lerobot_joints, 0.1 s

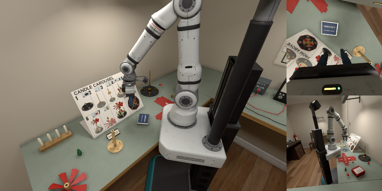R joints 5 3 142 -1 36 161, 359 -29 186, -1 -1 -100, -25 97 -1, 40. Torso joints 519. Base. Camera 156 649 725, 15 -80 -58, -98 -18 -1
{"j1.pos": 5.0, "j2.pos": 2.6, "j3.pos": 141.7, "j4.pos": -1.0, "j5.pos": 36.2, "j6.pos": 161.2, "grip.pos": 37, "t1.pos": 519.2, "forward.pos": 0.0, "left.pos": 0.0, "turn_left.pos": 0.0}

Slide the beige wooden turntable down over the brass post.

{"j1.pos": -6.7, "j2.pos": 6.3, "j3.pos": 139.3, "j4.pos": -0.1, "j5.pos": 34.4, "j6.pos": 162.2, "grip.pos": 37, "t1.pos": 519.2, "forward.pos": 0.2, "left.pos": 0.0, "turn_left.pos": 0.0}
